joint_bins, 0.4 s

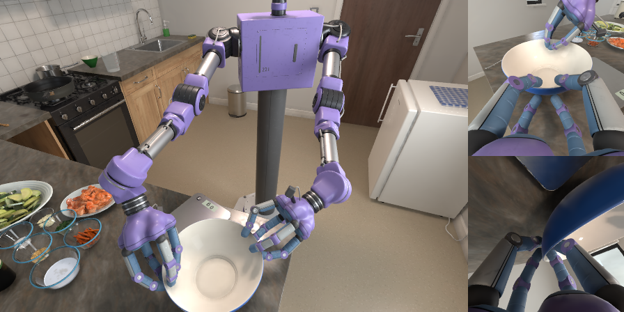R joints 67 20 24 61 -80 -48, 900 -433 993, 55 31 -77, 49 63 60, 10, tips 0 -21 178, 8 -2 177, 0 9 177, -18 -1 178. L joints 57 -19 26 -137 59 -143, 826 -211 989, 37 -87 -34, -57 -50 66, 45, tips 0 37 179, 26 2 181, 0 -27 179, -29 0 179. Camera 1195 -276 1579, -79 4 -61, 8 100 -4

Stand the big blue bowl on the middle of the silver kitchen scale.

108 132 178 137 100 164 0 128 128 128 128 128 128 128 128 128 128 128 128 123 127 153 108 148 142 58 128 128 128 123 128 128 128 128 128 128 128 128
